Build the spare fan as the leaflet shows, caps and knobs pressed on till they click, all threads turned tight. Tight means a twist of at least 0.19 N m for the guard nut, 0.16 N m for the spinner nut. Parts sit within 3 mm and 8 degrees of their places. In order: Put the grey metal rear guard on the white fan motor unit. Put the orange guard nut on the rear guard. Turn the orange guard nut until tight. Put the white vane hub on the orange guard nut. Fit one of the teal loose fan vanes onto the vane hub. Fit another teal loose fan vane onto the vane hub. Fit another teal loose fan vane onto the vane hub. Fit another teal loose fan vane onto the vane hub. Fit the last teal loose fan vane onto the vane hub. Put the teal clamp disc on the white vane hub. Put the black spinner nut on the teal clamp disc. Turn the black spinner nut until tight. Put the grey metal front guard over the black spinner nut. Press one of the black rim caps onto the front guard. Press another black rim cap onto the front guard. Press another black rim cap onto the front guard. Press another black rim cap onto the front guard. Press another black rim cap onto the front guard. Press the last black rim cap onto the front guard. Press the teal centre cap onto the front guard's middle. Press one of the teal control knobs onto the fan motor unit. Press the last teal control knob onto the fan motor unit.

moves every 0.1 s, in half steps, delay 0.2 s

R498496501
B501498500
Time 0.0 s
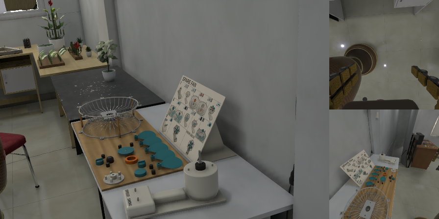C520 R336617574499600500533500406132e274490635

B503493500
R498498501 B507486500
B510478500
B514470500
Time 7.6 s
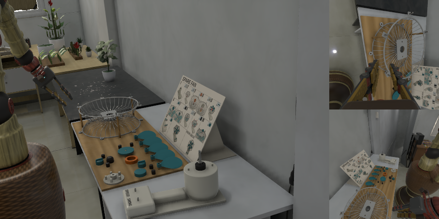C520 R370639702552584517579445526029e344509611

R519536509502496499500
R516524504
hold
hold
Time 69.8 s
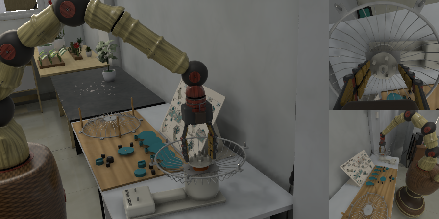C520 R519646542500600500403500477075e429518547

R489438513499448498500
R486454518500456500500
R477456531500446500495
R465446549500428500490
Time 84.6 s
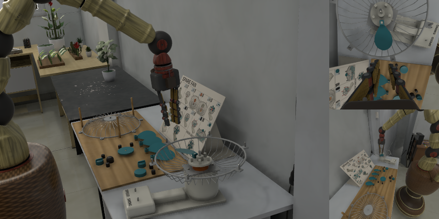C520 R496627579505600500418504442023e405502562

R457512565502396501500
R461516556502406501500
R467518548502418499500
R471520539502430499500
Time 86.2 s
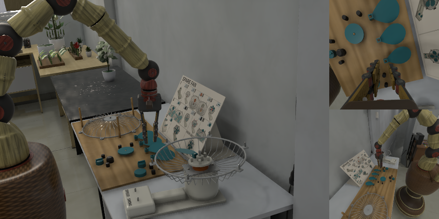C520 R474661614493600499598507517023e414515582

Re510512508
R499496498
hold
hold
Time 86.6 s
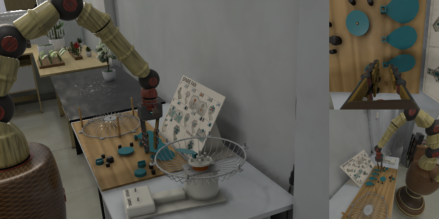C520 R474668614493600498593507536026e417519584

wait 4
R501496496
hold
hold
hold
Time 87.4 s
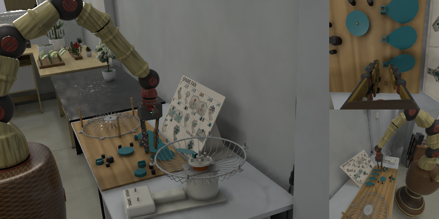C520 R474668614493600498593507536026e417519584

R500514494
R502530491
R502540491
R501532496
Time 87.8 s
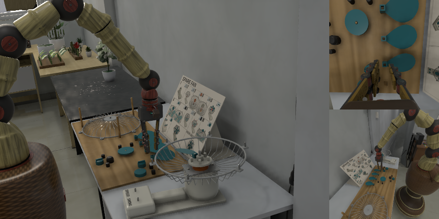C520 R474671613493600498593507536026e419521585

R497518497
R498504499
hold
R498498499500500500486
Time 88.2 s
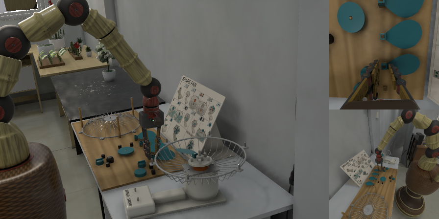C520 R475676613493600498593507536026e421524585

hold
hold
hold
hold
hold
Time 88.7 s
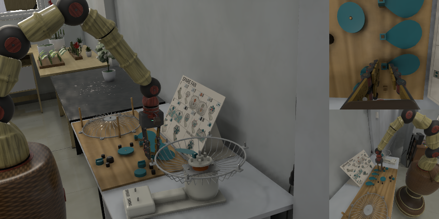C520 R475676613493600498593507536022e421524585

hold
hold
R499494496506500498500
R499492496509502495500
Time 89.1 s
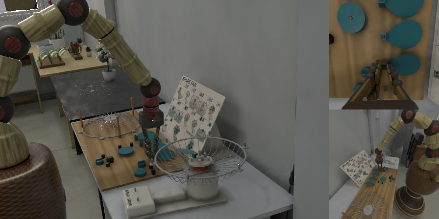C520 R474676613493600498593507536015e421524585

R499480496
R497466497
R499444496500512500500
R500424494500526500500
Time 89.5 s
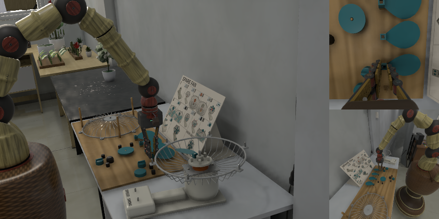C520 R474673613495600502593504535015e419521583

R507396486500544500500
R511374472500558500500
R523364455500566500500
R530374440501566502500
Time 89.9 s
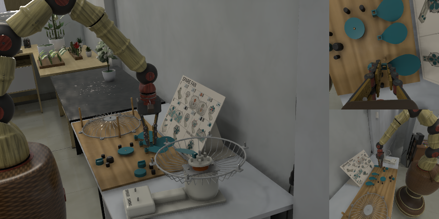C520 R476654610497600503600503508015e410510577

R538396434501560502500
R537422436501552502500
R529450447499538502500
R522466457498526501500
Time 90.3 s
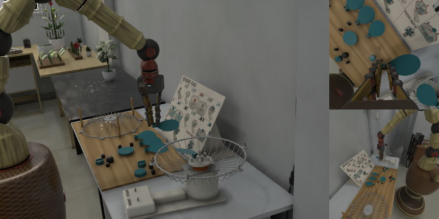C520 R482633598498600505594503467015e402502568

R526470452498528501500
R536464434500538500500
R552462408500552500500
R563466386500562500500
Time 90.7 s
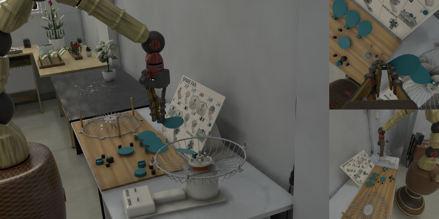C520 R489626588499600505584504446015e403501563

R570478376498568501500
R572492373498568501500
R570508376498568499500
R569520378498568499500
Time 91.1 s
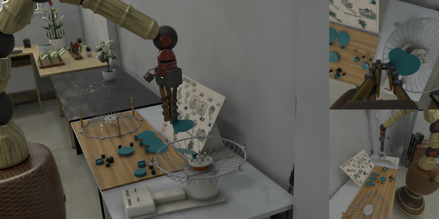C520 R500622567500600506557504418015e407502557

R565532386498566499500
R558544398499562498500
R541548427499550498500
R524546458498534499500
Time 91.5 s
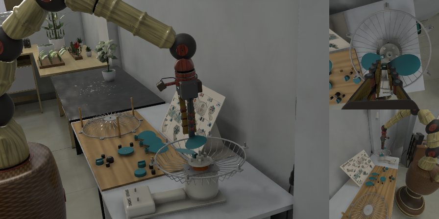C520 R516628541503600504508504400015e420510546

R509540485498518499500
R502532499498508499500
R499518502
R498504501
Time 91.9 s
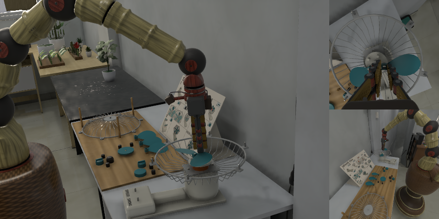C520 R519638535503600503491504400015e426516543

R498498501499500498500
hold
hold
hold
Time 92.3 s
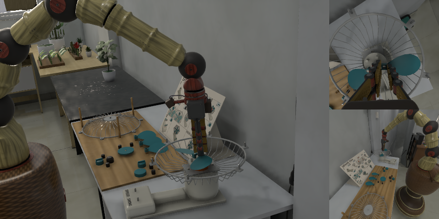C520 R519639535504600503491503400015e426516543

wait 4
R495494503
hold
hold
hold
R497498503
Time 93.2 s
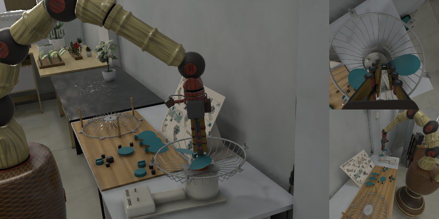C520 R519638535504600503491503400015e425516543

R495502503
R492504502
R492506502500502500500
R492506502
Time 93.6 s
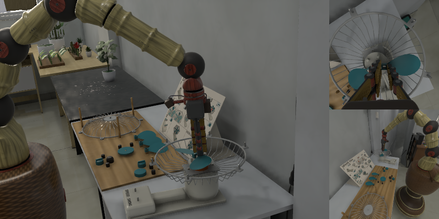C520 R519639536504600503491503400015e426516543

R492508502
R494508502
R496508501
R498508501
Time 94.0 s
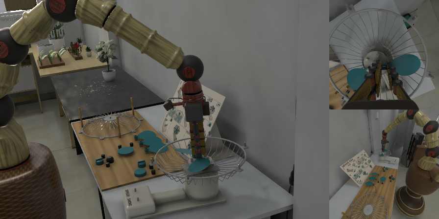C520 R518641536504600503490503401015e426516543

R498508501
R498508501
hold
R498498501
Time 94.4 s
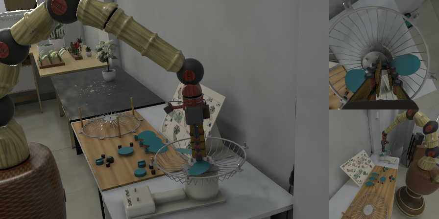C520 R518644536504600503490503401015e427517543

hold
hold
hold
R498496501500498500505
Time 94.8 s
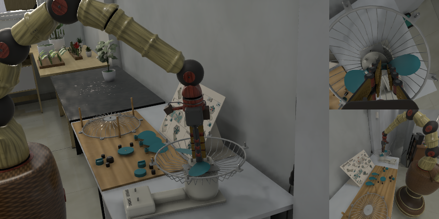C520 R518644535504600503490503401015e427517543

hold
hold
hold
hold
hold
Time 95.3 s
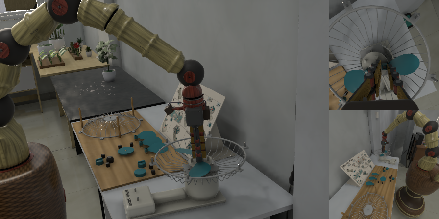C520 R518644535504600503491503400020e427518543

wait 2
R498490499
R498486494
R498486486
R497496480
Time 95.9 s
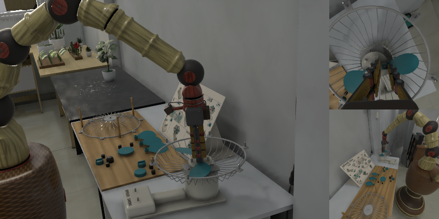C520 R518644535504600503491503400020e427517543

R498504484
R498510492
R498506501
hold
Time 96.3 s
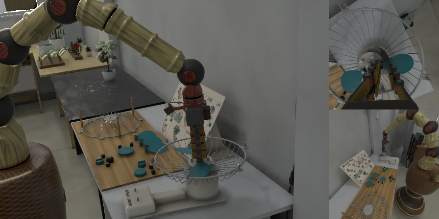C520 R518644532504600503491504400020e427518541

hold
hold
hold
R498480501500498500500
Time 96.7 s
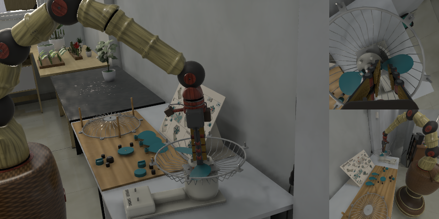C520 R518645532504600503491503400020e427518541

R497462503500494500500
R494452508499488498500
R488456518500484500500
R477454539500474500500
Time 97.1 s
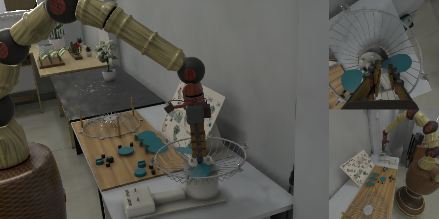C520 R518639532504600503495503400020e425515542

R466452565501462502500
R450456594500450500500
R439468613501442502500
R432484626501438502500
